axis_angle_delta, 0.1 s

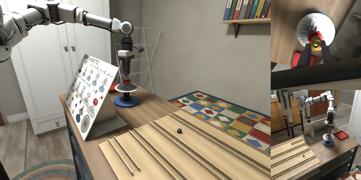R 746 63 182, 0 0 -100, -84 -54 0, 25. Base. Camera 345 -548 377, 56 74 -38, 80 -60 3

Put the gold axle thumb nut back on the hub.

position: 0.0 0.0 -0.5; gripper: 0.0
base: 0.0 0.0 0.0
